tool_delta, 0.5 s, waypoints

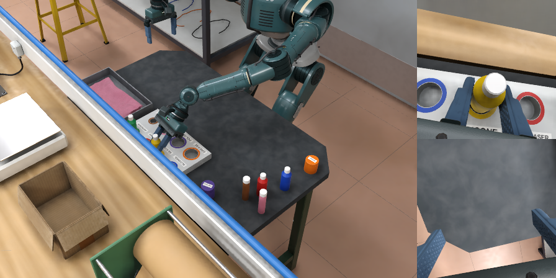R -201 1047 1641, 0 99 -12, -75 -8 -65, 110. L -193 1142 1115, -56 71 -42, -60 0 80, 31. Base. Camera 1212, -1 71 71, 100 1 0

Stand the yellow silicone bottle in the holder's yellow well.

R500500500 L492500508500500500498 B500500500
